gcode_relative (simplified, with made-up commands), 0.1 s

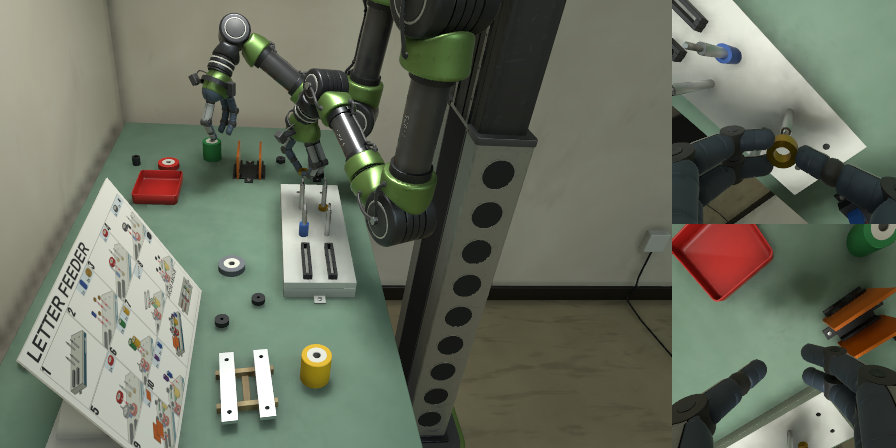R 441 -260 177, 0 0 -100, -51 -86 0, 30, tips 0 -24 146, 12 23 147, -12 23 147. L 237 -128 137, -6 7 -100, 65 -76 -9, 15, tips 0 17 128, 12 -16 131, -12 -15 131. Base. Camera 324 1027 773, -13 -82 -55, -99 9 9

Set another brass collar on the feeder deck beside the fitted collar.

T1 G91 G1 X0.0 Y0.0 Z0.0 A0.0 B0.0 C0.0 S30.2
T2 G91 G1 X0.3 Y0.0 Z-7.6 A0.0 B0.0 C0.0 S0.5
